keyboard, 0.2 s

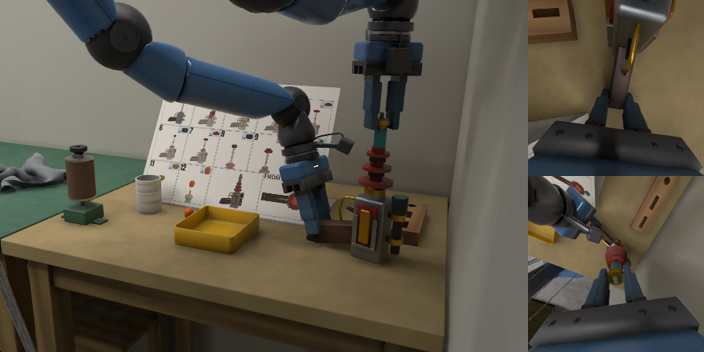R 191 118 760, 0 100 0, 97 0 25, 27. L 109 324 827, 27 94 -22, -63 0 -77, 28. Base. Camera 356, 1 27 96, 100 -2 0

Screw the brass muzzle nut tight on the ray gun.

R> a1 w1 e22 x27 L> x27
